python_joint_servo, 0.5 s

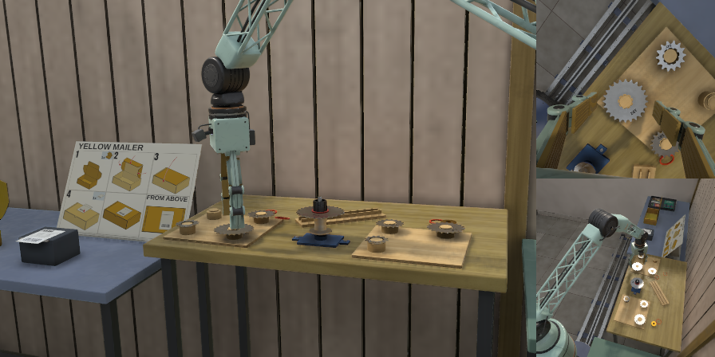R joints 25 55 81 0 44 -59, 859 -387 68, 0 0 -100, 56 -83 0, 114. Torso joints 229. Base. Camera 228 912 463, 37 -90 -21, -93 -37 -4
arm.servo_j([0.436, 0.955, 1.421, -0.003, 0.763, -1.025])
arm.gripper.move(0.114)
torso.move(0.229)
base.move(0.000, 0.000, 0.000)

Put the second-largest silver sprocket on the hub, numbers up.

arm.servo_j([0.436, 0.973, 1.422, -0.003, 0.744, -1.026])
